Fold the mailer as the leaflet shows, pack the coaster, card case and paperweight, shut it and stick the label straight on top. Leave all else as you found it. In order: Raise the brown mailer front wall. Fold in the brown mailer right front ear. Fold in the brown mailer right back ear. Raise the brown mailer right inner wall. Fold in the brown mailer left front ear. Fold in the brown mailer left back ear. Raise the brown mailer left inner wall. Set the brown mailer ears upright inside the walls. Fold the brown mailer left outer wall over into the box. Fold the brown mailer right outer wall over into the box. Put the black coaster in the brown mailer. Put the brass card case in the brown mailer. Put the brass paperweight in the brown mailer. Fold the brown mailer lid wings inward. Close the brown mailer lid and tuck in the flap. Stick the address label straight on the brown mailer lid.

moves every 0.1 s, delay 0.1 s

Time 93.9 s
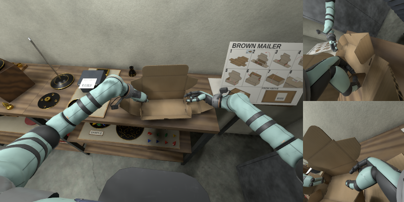C554 R538625345403521488497539592008t513527604i518558606m506537558e605596259 L482635349503592539400500510000t515469591i516458592m505462553e406601286 E506550

R500504499
R499505499
R499504500
R500505500 Lt500486491
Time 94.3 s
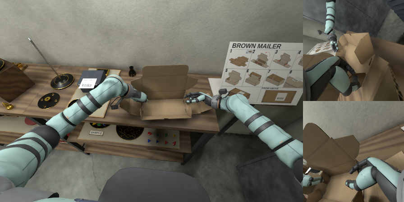C554 R538627345403521488497539592008t513527604i518557606m506537558e604597259 L482635349503592539400500510000t515469591i516458592m505462553e406601286 E506550

R500506499i499502499
Ri497506499
Ri495511500
Ri494517501
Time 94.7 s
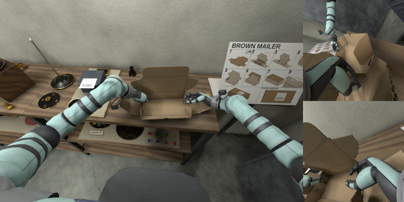C554 R538628346403521488497538592005t513527604i518552603m506537558e603598260 L482635349503592539400500510000t515469591i516458592m505462553e406602287 E506550

Ri493521501
Ri494522501
Ri496522501 Lt500490494i502509494
Ri500521501 Lt500497498i501503498
